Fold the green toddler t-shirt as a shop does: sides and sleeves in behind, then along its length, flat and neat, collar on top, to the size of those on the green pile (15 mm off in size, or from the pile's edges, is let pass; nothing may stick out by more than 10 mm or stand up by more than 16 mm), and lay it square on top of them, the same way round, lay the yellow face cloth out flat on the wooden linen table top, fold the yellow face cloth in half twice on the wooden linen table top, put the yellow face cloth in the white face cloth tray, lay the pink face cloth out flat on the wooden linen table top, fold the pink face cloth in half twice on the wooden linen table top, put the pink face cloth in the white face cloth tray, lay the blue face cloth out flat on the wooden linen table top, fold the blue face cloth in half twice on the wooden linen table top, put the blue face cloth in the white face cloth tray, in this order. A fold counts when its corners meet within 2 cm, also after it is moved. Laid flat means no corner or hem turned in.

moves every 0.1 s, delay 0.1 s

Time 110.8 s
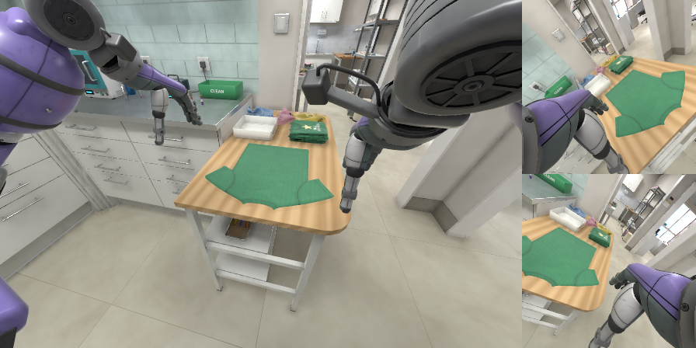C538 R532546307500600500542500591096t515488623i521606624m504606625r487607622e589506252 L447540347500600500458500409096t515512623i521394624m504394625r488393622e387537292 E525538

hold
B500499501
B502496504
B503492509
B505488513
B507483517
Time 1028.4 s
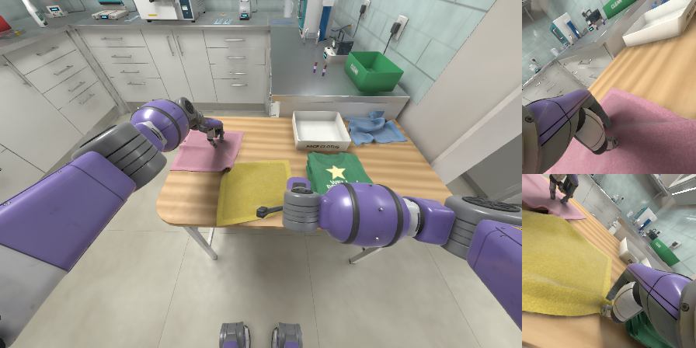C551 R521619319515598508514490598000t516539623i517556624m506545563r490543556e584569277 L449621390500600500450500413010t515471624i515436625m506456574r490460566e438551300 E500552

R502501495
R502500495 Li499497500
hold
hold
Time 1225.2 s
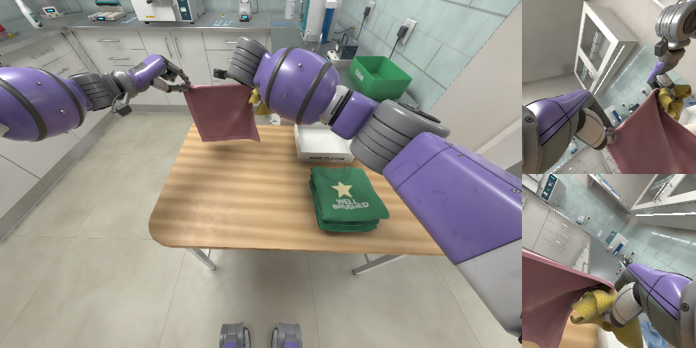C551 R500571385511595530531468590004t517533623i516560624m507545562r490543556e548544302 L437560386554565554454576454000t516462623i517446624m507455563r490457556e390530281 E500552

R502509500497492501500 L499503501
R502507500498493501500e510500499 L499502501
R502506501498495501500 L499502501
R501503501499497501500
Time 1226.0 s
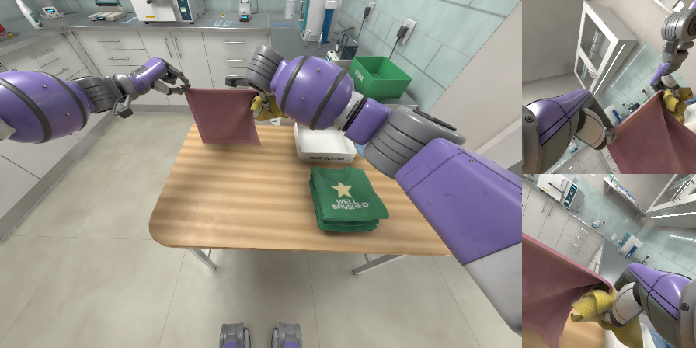C551 R501575385506596527520472594004t517533623i516560624m507545562r490543556e552545302 L436562386554565554454576454000t516462623i517447624m507455563r490457556e390531281 E500552

hold
hold
hold
hold
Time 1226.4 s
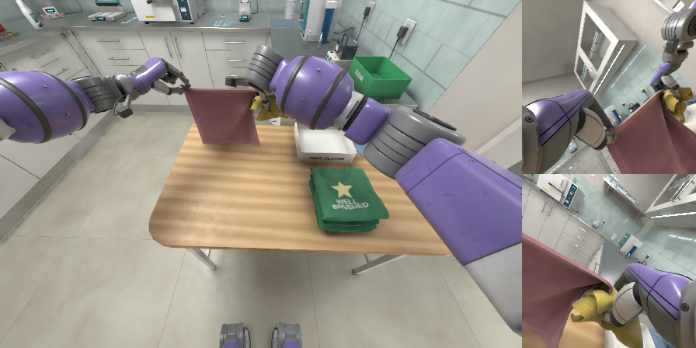C551 R501575386506596527520472594004t517533623i516560624m507545562r490543556e552545302 L436562386554565554454576454000t516462623i517447624m507455563r490457556e390531281 E500552

hold
hold
hold
hold
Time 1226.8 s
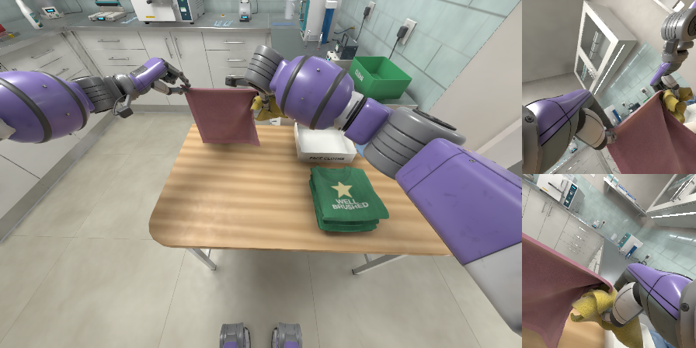C551 R501575386506596527520472594004t517533623i516560624m507545562r490543556e552545302 L436561386554565554454576454000t516462623i517447624m507455563r490457556e390531281 E500552

R500500499
R500501496 L500501496
R500502493 L501502493500501501500
R500503491 L501504490
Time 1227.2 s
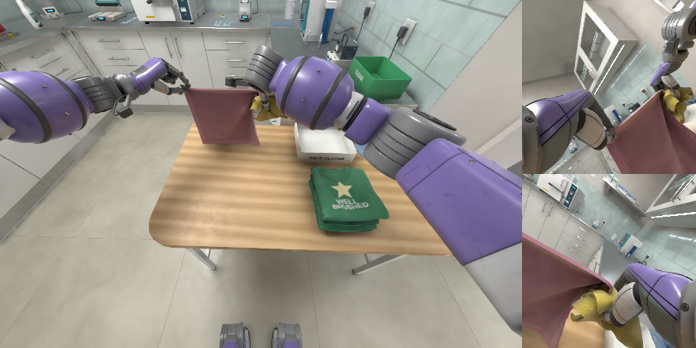C551 R501575385506596527520472594004t517533623i516560624m507545562r490543556e552545301 L436562386554565554454576454000t516462623i517447624m507455563r490457556e390531281 E500552

R499503490499501500500 L501504489
R500504489 L501505488499501500500
R499504488 L502505488
R500505487500501500500 L502507487
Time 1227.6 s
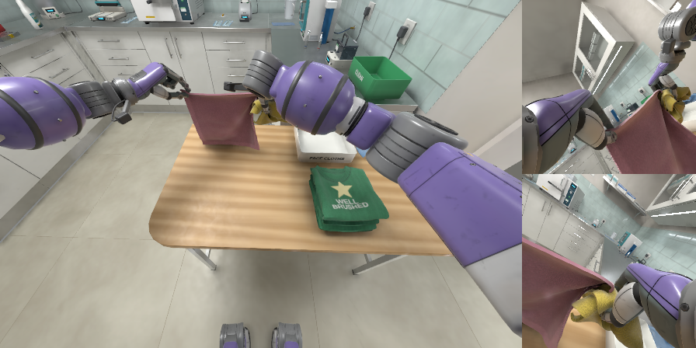C551 R500577380506596527521473594004t517533623i516560624m507545562r490543556e555548301 L437564381554565553453576454000t516462623i517447624m507455563r490457556e386531277 E500552

R500505486 L502507486500501500500
R500506486499501500500 L501508485
R500506485499501500500 L501508484499501501500
R500506485500502500500 L501508484
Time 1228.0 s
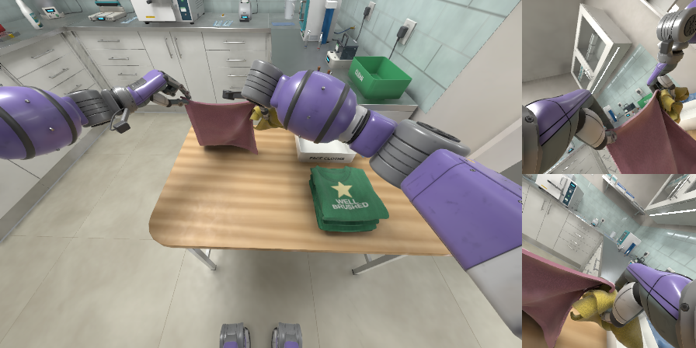C551 R500579375506596527523473593004t517533623i516560624m507545562r490543556e556550300 L438566376554565552453576455000t516462623i517447624m507455563r490457556e384532273 E500552

R500507484500502500500e505504498 L500509484500501500500
R499508483e505505498 L500511483500502500500
R499508483499502500500e504505498 L500511483
R499509483 L501511482
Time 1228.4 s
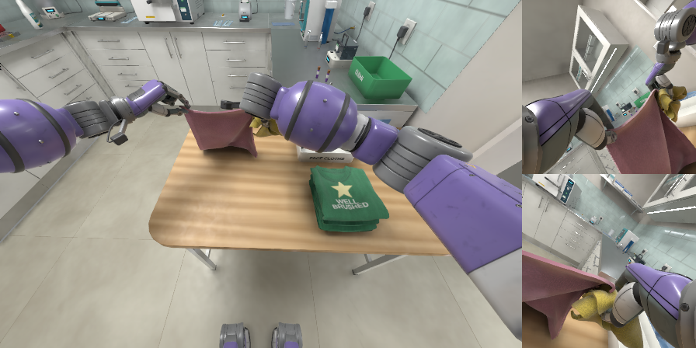C551 R500581369507596527525472593004t517533623i516560624m507545562r490543556e558552299 L438570369555566551451575455000t516462623i517447624m507455563r490457556e380533269 E500552

R500509483500502500500 L500511482499501500500
R500510482500502500500 L500512481
R500510481499502500500 L500513481499502501500
R499509481499502500500 L500514481
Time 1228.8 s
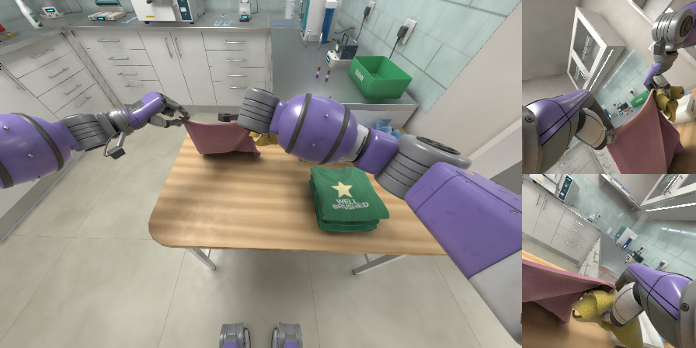C551 R500585362508596526528472592004t517533623i516560624m507545562r490543556e559555297 L438574362555567550451574455000t516462623i517447624m507455563r490457556e378535264 E500552

R499510481499502500500 L500514482
R500510482500503500500 L500513482500501500500
R500511481500503500500 L500513481
R500510481499503500500e500506497 L500514481499501501500
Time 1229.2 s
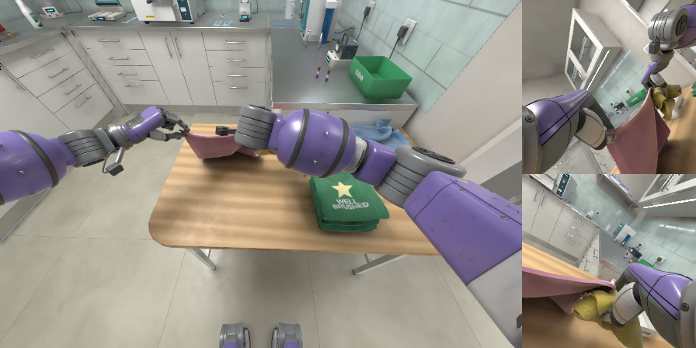C551 R500589353508596526531473591004t516533623i516560624m507545562r490543556e560560295 L438580353555567549449574456000t516462623i517447624m507455563r490457556e375537257 E500552

R500511480499503500500e500506497 L501516481
R500510481499503500500e499507497 L500515482499502501500
R500511481499503500500e499509496 L500516481
R499511481499503500500e498509495 L500515481
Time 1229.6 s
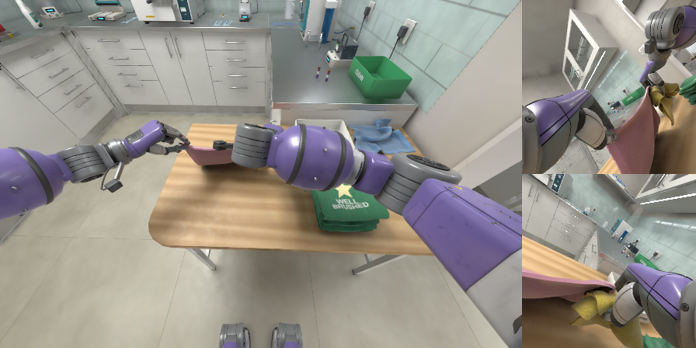C551 R500593346509596525534473590004t516533623i516560624m507545562r490543556e560562294 L438586346555569548448573456000t516462623i517447624m507455563r490457556e374538254 E500552

R499511481499503500500e498509495 L500515482499501501500
R499510482499503500500 L501515483
R500511481499503500500 L500517483
R500510481499503500500 L500516483499501500500
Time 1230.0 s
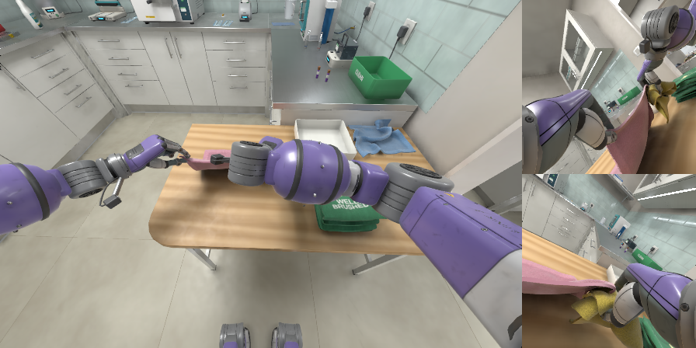C551 R500598337510597523539474589004t515533623i516560624m506545562r490543556e559567291 L438593338555570546446572456000t516462623i517447624m507455563r490457556e372539250 E500552

R499510481498503501500e499495503 L500516484
R498510482498503501500e500474515 L501516484500502500500
R500509483498503500500e499467518 L500516485
R501509483498503500500e496472515 L500516485500501501500
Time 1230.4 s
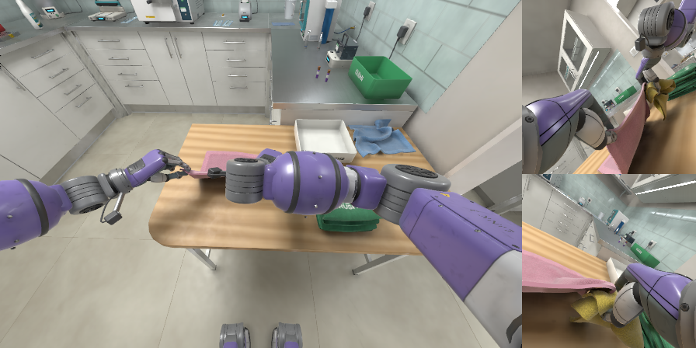C551 R499602331510597522542476588004t515533623i516560624m506545562r490543556e559564293 L438599332556570545446572456000t516462623i517447624m507455563r490457556e372540248 E500552

R500508483498503501500e494479511 L500515486499501501500
R500509484498504501500e493484508 L500515487
R500509485e493488506 L500515488
R500509486498503500500e493492504 L500515488500501500500
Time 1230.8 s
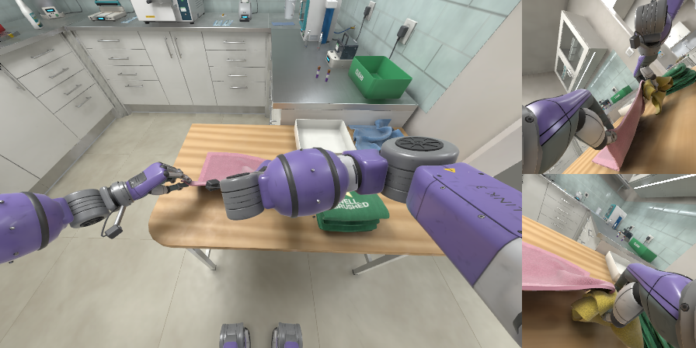C551 R500606324510597520546478586004t515533623i516560624m507545562r490543556e557554298 L438605326556571544444571456000t516462623i517447624m507455563r490457556e372542247 E500552

R500509487498503501500e494496503 L500514488
R500509489498503501500e495499501 L500512490
R500511490497503501500e497502500 L500514490499500501500
R500509492497503502500e497502499 L500512492
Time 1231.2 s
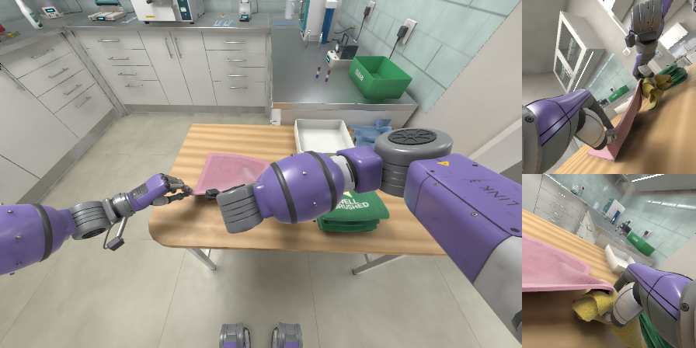C551 R500610318510598518549480585004t515533623i516559624m507545562r490543556e555552299 L438611321556571543444571457000t516462623i517447624m507455563r490457556e372544246 E500552

R500510492497503502500e498502500 L500512492
R500509492497503501500e497501500 L500511493
R500509493497503501500e497500500 L500511493499500501500
R500508494e499501500 L500509494
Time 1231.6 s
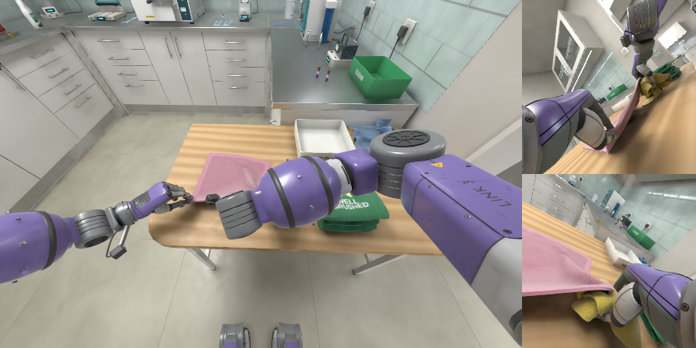C551 R500614315509599514553484583004t514533623i516559624m507545562r490543556e553553299 L438616318555571543444570456000t516462623i517447624m507455563r490457556e373545246 E500552

R501508495498502501500 L500508495
L500505497
R500501500
R500500500500500501500
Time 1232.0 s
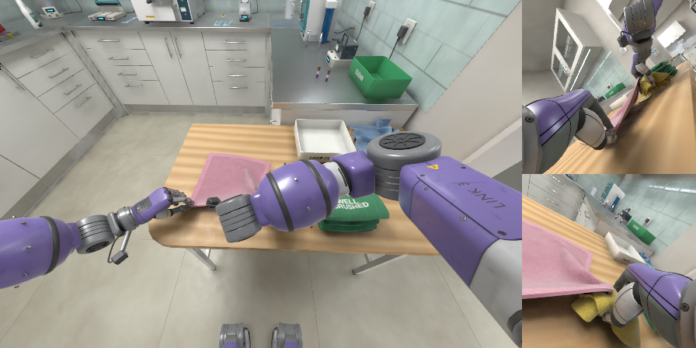C551 R500616313508599511555486582004t514533623i516559624m507545562r490543556e553554299 L438619316555572543443569456000t516462623i517447624m507455563r490457556e373546246 E500552

hold
R500500500
hold
L500499501
Re498494502 L501499501
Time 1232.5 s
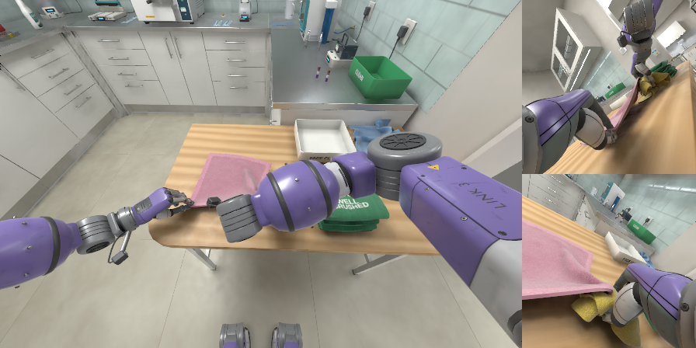C551 R500617313508599511555487582004t514533623i516559624m507545562r490543556e553554299 L438619316555572542443569456000t516462623i517447624m507455563r490457556e373546246 E500552

R500501500499500501500 L501498501t500493498i501506498m500500502r500501502
Lt500499500i500499500m500501504r500501505
Rt502508498i501494498 L501499501t499504501i499494501m500501509r500500507
R500501500 L502498501t500505501i499493501m500501506r500500507
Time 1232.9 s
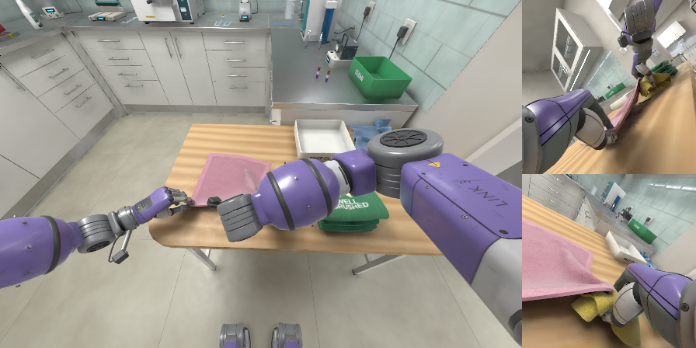C551 R500617313507599510555487582004t514533623i516559624m507545562r490543556e553553299 L438619317555572542443569456000t516462624i517446624m507455565r490458558e373546246 E500552

R500501501499500500500t501505499i500497500m500499503r500500502 L502498501t500506500i499493501r500501505
R500501501499500501500t501499500i500503501m500499504r500498506 L501498501i499496500m500500502r500502503
Rt501493501i499508501m500499508r500499507 L501499501t500503500i500497500
R500501500499501501500t501495501i500505501m500499508 L501499501t500503500i500498500m499500502
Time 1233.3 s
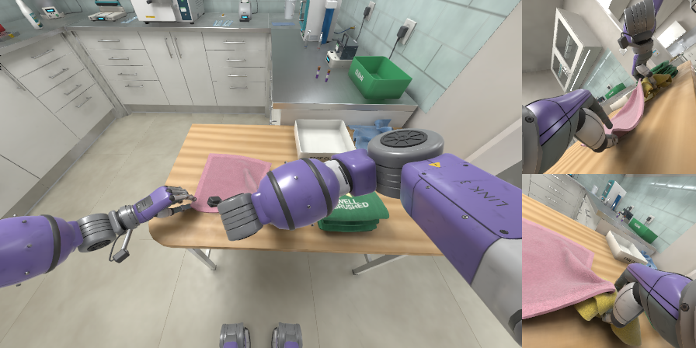C551 R499617313507599510555488583006t514532624i516562625m507544563r490542558e553553299 L439618317555572542443569456006t515468624i516438625m507456571r490459565e373546246 E500552

Rt500491500i499508500m500500507r500499505 L501499501t500503500i500497500m499500502
R501501500499500500500t500496500i499503500m500500505 L501498501t500503500i499497500
Rt500491499i499507499m499501506 L498498499m500500501
R500501500499500501500t500498500i500503500m499501507 L495499496
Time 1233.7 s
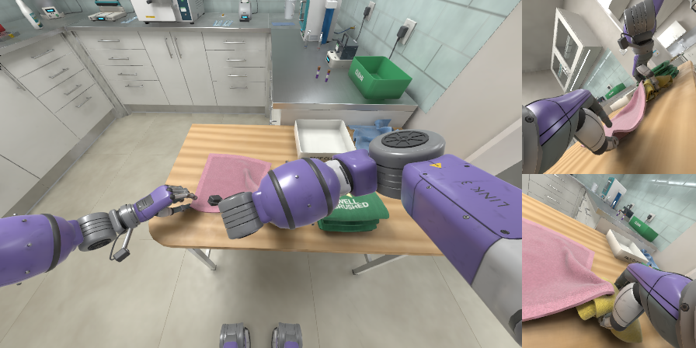C551 R499618313506599509556490582019t515523624i515572626m507543572r490540565e554553299 L440617317555572542443569456011t515471624i516435625m506456574r490460566e373546246 E500552

Rt500495500i500507499 L494499495t500501500
R500501501499500501500 L494499495t500501500i500499500
Rt500495500i500506499 L494499495
Rm500500501 L494500495t500501500i500498500
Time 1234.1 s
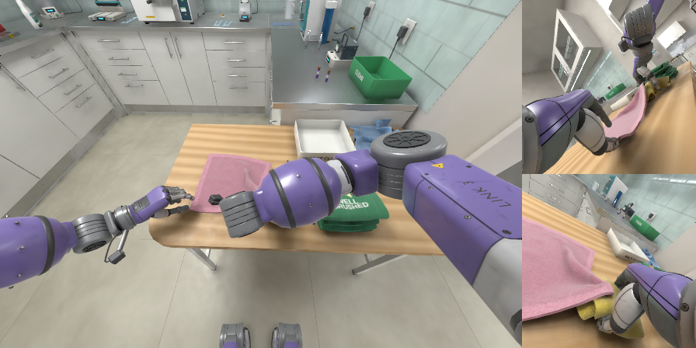C551 R499618313505600507556491582029t515518624i515579625m506544578r490540566e554553299 L437617316555572543443569456012t515472624i515434625m506456574r490460566e372545245 E500552

R500501500499500500500t500495500i501506500 L494500495
Ri500503500m500500499 L493498495t500501500
R500500500t500494500i500502501m500500498 L495494497499498502500
R500498500500500501500t501496500i500499501m501500497 L499489499498496503500t500501500i500499500
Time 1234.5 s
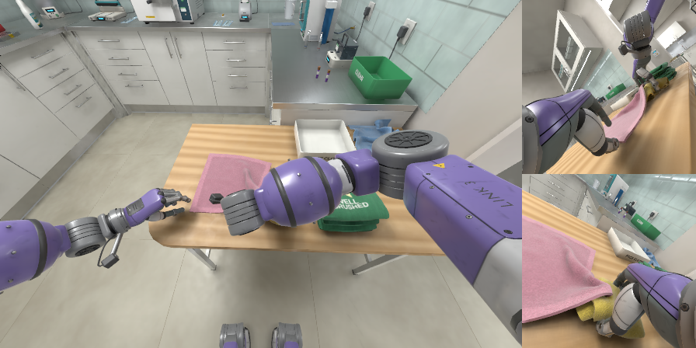C551 R500618313505600506556492583037t515512624i515586625m506544578r490540566e555553299 L434616314555572542443569456014t515473624i515433625m506456574r490460566e371543242 E500552

R500497500t500494500i500502501m501500497 L501486500497494503500
R500497500t500497500i500501500 L500485499497494503500t500501500
R500497500t500494500i500505500 L499486499497494503500
R500497500t500497500i500503500 L500486499497494503500t500501500i499499500
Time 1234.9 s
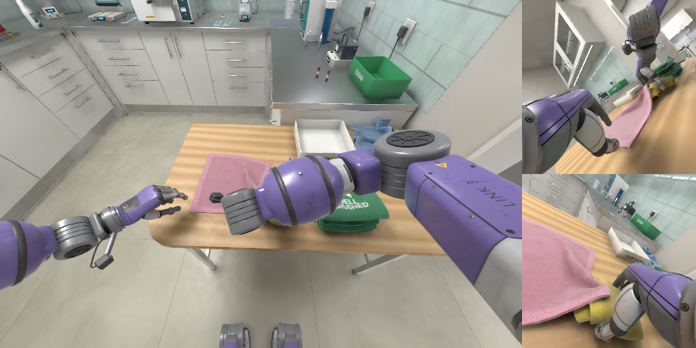C551 R499617313504600506556493583044t515507624i515587626m507544575r490540566e555553299 L434612313549576543444565449015t515474624i515432625m506456574r490460566e370539239 E500552

R500497500t500493500i500506500e498493503 L501486500497494503500
R500497500t500497500i500503500e497491504 L500486499497494503500t500501500
R500497500t500493500i500506500e498493503 L499486500497494503500i500499500
R500496500e499495502 L500487499497495503500
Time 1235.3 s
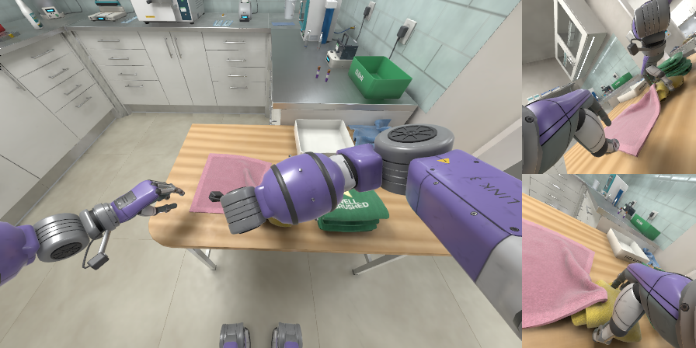C551 R500616313504600506556493583053t515501624i515593626m507544574r490540566e555550300 L434605313540580544446560441016t515475624i515432625m506456574r490460566e368533233 E500552

R501490500502499499500e497487504 L501492499498497502500
R501483500503497498500i500501500e495479506
R501480501504496497500e496478506
R502480501504496497500e496478505 L500500500
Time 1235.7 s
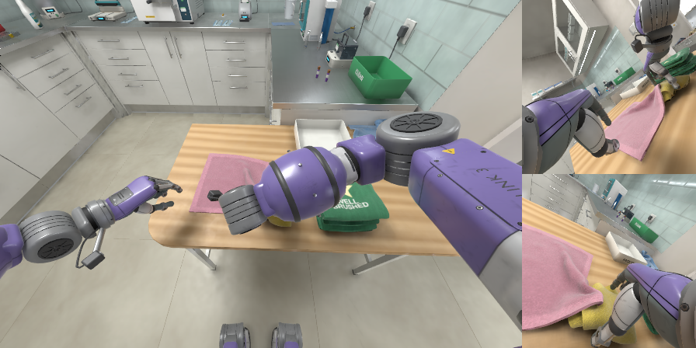C551 R500612313505600509554490583060t515496624i515597626m507544574r490540566e554545301 L434602313537582544447557438017t515475624i515431625m506456574r490460566e368532231 E500552

R502480501504497497500e495475505
R502480500504497497500e495477504
R501480500504496497500
R502481500504496498500
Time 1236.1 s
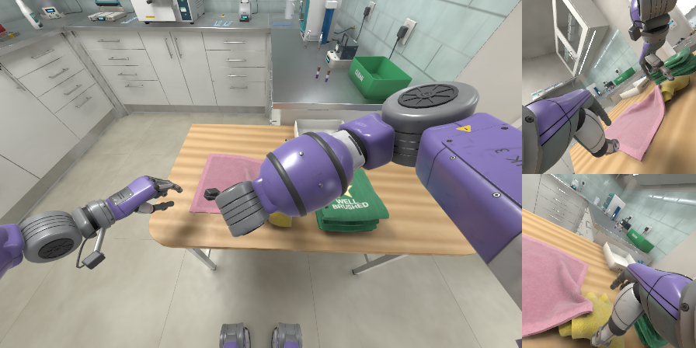C551 R501604314508599515550483585060t515496624i515597626m507544574r490540566e552536303 L434603313537582544447557438017t515475624i515431625m506456574r490460566e368532231 E500552

R502488500
R501495500
R500500500500500499500
hold
